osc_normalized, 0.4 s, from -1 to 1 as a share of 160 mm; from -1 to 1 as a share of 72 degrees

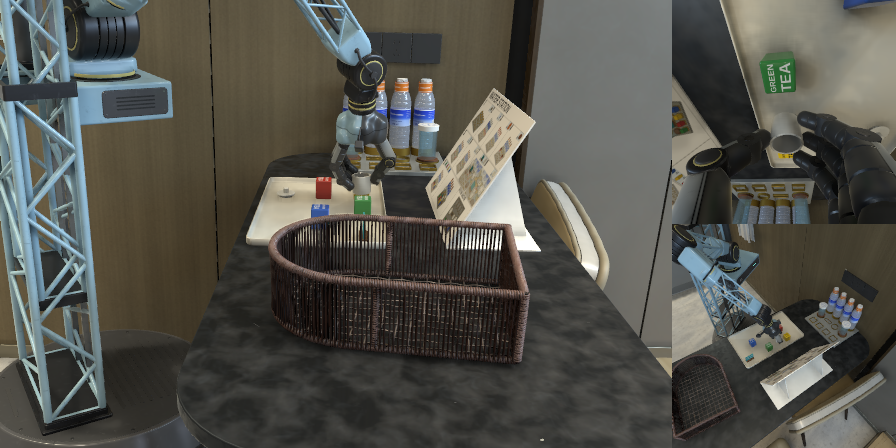R 555 -302 82, 22 26 -94, -76 65 0, 39, tips 0 -29 175, 30 25 177, 0 33 178, -30 24 177. Base. Camera -353 -1631 523, 50 80 -33, 85 -53 2

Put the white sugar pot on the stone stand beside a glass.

[0.331, 0.297, 0.294, -0.003, -0.002, -0.053, 0.69, 0.000, 0.010, 0.005, 0.000, -0.006, 0.005, 0.000, -0.007, 0.000, 0.000, -0.007, 0.005, 0.000, 0.000, 0.000]
